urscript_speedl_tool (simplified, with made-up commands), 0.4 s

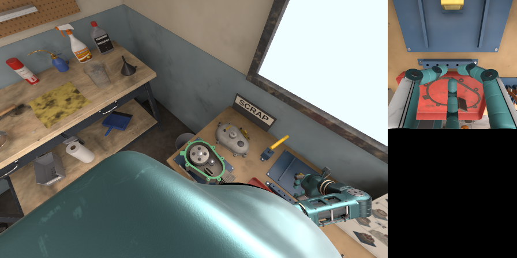R 481 758 131, 0 100 1, 25 1 -97, 23, tips 0 -20 153, 17 10 152, -17 10 152. Base. Camera 865, 0 85 52, 100 0 0

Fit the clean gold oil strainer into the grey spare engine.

speedl(in_tool([0.000, 0.000, 0.000, 0.00, 0.00, 0.00]), a=5)
rq_move(215)
set_thumb([0.000, 0.000, 0.000])
set_index([0.000, 0.000, 0.000])
set_middle([0.000, 0.000, 0.000])
set_base([0.220, 0.000, 0.004])
